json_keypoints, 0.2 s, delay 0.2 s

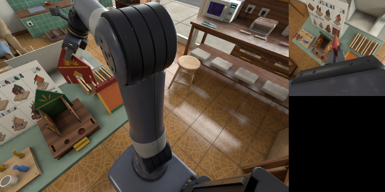R 548 4 364, 42 44 -79, 73 -69 0, 8. Base. Camera -6 101 684, 43 -43 -79, -70 -71 0
{"arm": {"points": [497.5, -49.0, 458.8, 538.1, 13.8, 363.9, 558.3, -5.2, 364.0]}, "base": [0.0, 0.0, 0.000]}

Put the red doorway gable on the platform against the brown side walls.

{"arm": {"points": [472.3, 22.0, 465.5, 496.2, 92.3, 370.6, 514.5, 83.2, 370.6]}, "base": [0.0, -0.2, 0.000]}
